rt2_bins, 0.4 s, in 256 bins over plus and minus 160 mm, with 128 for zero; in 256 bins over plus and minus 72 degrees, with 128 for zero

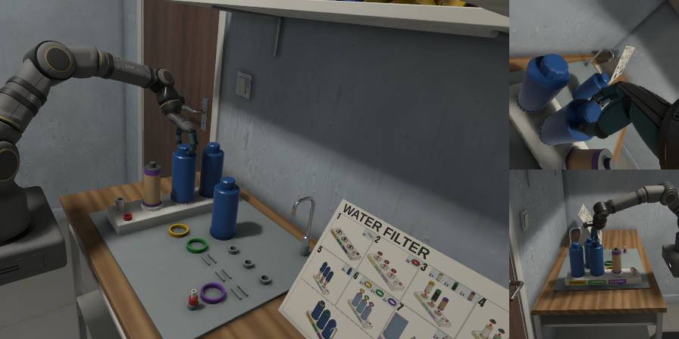R 558 92 225, 0 1 -100, 25 -97 -1, 34, tips 12 16 104, 20 62 105, 4 62 105. Base. Camera 66 -805 608, 61 69 -39, 78 -62 12

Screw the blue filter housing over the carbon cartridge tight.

0 127 129 127 128 128 112 140 124 101 137 130 142 131 128 141 132 128 128 128
